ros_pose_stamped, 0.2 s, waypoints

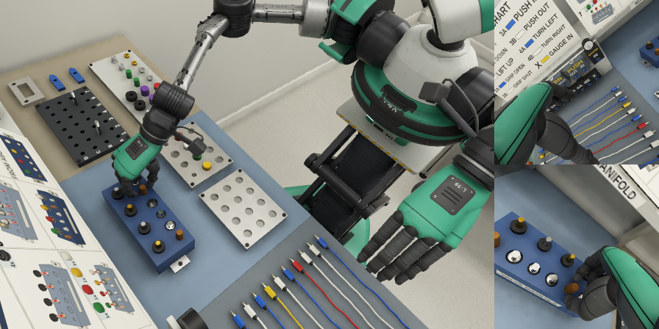R 660 -234 69, -1 0 -100, 100 0 -1, 13, tips 15 26 124, 16 65 125, 7 44 67, -10 42 59, -22 41 53. L 475 181 296, 0 0 -100, -100 0 0, 96, tips 15 12 123, 21 -106 124, 4 -106 125, -13 -107 122, -28 -104 102. Base. Camera 814 157 727, -47 -37 -80, -74 66 13
right_pose: {position: {x: 0.6596, y: -0.2336, z: 0.0694}, orientation: {x: -0.707, y: -0.708, z: 0.003, w: 0.001}}
right_gripper: {position: 0.0132}
right_thumb: {thumb_x: 0.0153, thumb_y: 0.0265, thumb_z: 0.1241}
right_index: {index_x: 0.0156, index_y: 0.0654, index_z: 0.1250}
right_middle: {middle_x: 0.0067, middle_y: 0.0439, middle_z: 0.0667}
right_ring: {ring_x: -0.0101, ring_y: 0.0420, ring_z: 0.0591}
right_little: {little_x: -0.0222, little_y: 0.0407, little_z: 0.0533}
left_pose: {position: {x: 0.4752, y: 0.1815, z: 0.2965}, orientation: {x: -0.708, y: 0.707, z: 0.001, w: 0.000}}
left_gripper: {position: 0.0960}
left_thumb: {thumb_x: 0.0151, thumb_y: 0.0120, thumb_z: 0.1231}
left_index: {index_x: 0.0211, index_y: -0.1057, index_z: 0.1242}
left_middle: {middle_x: 0.0040, middle_y: -0.1062, middle_z: 0.1253}
left_ring: {ring_x: -0.0125, ring_y: -0.1069, ring_z: 0.1215}
left_little: {little_x: -0.0281, little_y: -0.1044, little_z: 0.1022}
base: {forward: 0.0000, left: 0.0000, turn_left: 0.000}

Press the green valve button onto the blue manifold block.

right_pose: {position: {x: 0.6596, y: -0.2333, z: 0.0797}, orientation: {x: -0.706, y: -0.708, z: 0.002, w: 0.001}}
right_gripper: {position: 0.0126}
right_thumb: {thumb_x: 0.0150, thumb_y: 0.0273, thumb_z: 0.1240}
right_index: {index_x: 0.0150, index_y: 0.0672, index_z: 0.1250}
right_middle: {middle_x: 0.0067, middle_y: 0.0422, middle_z: 0.0710}
right_ring: {ring_x: -0.0101, ring_y: 0.0404, ring_z: 0.0644}
right_little: {little_x: -0.0212, little_y: 0.0398, little_z: 0.0573}
left_pose: {position: {x: 0.4754, y: 0.1808, z: 0.2962}, orientation: {x: -0.708, y: 0.707, z: 0.000, w: 0.000}}
base: {forward: -0.0001, left: -0.0001, turn_left: 0.000}
